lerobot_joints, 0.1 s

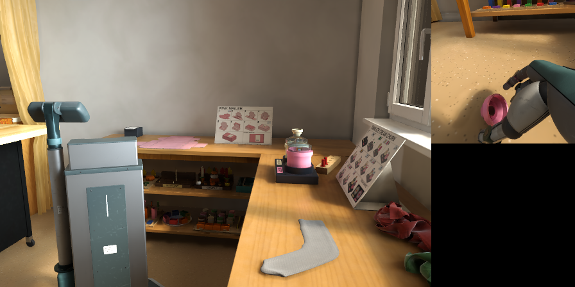R joints -12 97 81 -53 58, 615 154 43, 36 60 -71, 86 -51 0, 55, tips 15 -1 124, 15 94 125, 6 43 74. Torso joints 126. Base. Camera -1382 -76 1224, 95 -26 -19, -26 -96 -1
{"j1.pos": -11.8, "j2.pos": 96.5, "j3.pos": 80.9, "j4.pos": -52.8, "j5.pos": 58.3, "grip.pos": 57, "thumb_x.pos": 15.3, "thumb_y.pos": -1.0, "thumb_z.pos": 124.2, "index_x.pos": 15.1, "index_y.pos": 94.0, "index_z.pos": 125.3, "middle_x.pos": 6.2, "middle_y.pos": 43.5, "middle_z.pos": 74.3, "t1.pos": 125.9, "forward.pos": 0.0, "left.pos": 0.0, "turn_left.pos": 0.0}

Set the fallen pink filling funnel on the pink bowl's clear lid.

{"j1.pos": -12.0, "j2.pos": 98.5, "j3.pos": 78.2, "j4.pos": -51.9, "j5.pos": 58.1, "grip.pos": 57, "thumb_x.pos": 15.4, "thumb_y.pos": -0.5, "thumb_z.pos": 124.0, "index_x.pos": 15.2, "index_y.pos": 94.2, "index_z.pos": 125.2, "middle_x.pos": 6.2, "middle_y.pos": 43.5, "middle_z.pos": 73.9, "t1.pos": 125.9, "forward.pos": -0.2, "left.pos": 0.0, "turn_left.pos": 0.0}
